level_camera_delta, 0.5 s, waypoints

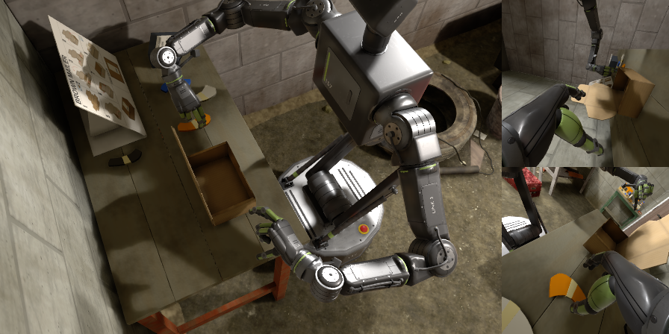R -222 1129 841, 0 100 0, 58 0 -81, 80, tips 15 1 125, 23 94 126, 7 97 126, -10 40 66, -21 39 60. L -7 1005 365, -79 56 24, 9 50 -86, 96, tips 15 12 123, 24 -106 124, 6 -106 125, -10 -40 67, -22 -39 60. Base. Camera 1995, -2 87 49, 100 2 0

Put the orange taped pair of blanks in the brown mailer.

R500530500500499500485t500509500i500494500m500492500r500500500l500500500 L500500500499500500500t500500500i500501500m500500500r500500500l500500501 B500501500
